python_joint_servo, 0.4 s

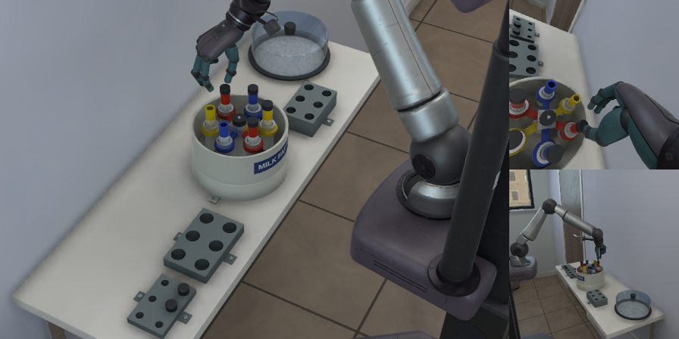R joints 9 40 -10 82 -129 -62 74, 603 -33 213, 0 1 -100, 47 89 1, 29, tips 15 24 124, 24 69 126, 6 69 125, -10 41 62, -22 39 56. Torso joints 718. Base. Camera -320 1060 1365, 43 -56 -71, -80 -60 0
arm.servo_j([0.161, 0.696, -0.173, 1.434, -2.252, -1.076, 1.299])
arm.gripper.move(0.029)
arm.move_thumb(0.015, 0.024, 0.124)
arm.move_index(0.024, 0.069, 0.126)
arm.move_middle(0.006, 0.069, 0.125)
arm.move_ring(-0.010, 0.041, 0.062)
arm.move_little(-0.022, 0.039, 0.056)
torso.move(0.718)
base.move(0.000, 0.000, 0.000)

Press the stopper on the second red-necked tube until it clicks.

arm.servo_j([0.152, 0.749, -0.163, 1.440, -2.224, -1.025, 1.265])
arm.move_ring(-0.010, 0.041, 0.065)
arm.move_little(-0.022, 0.039, 0.059)
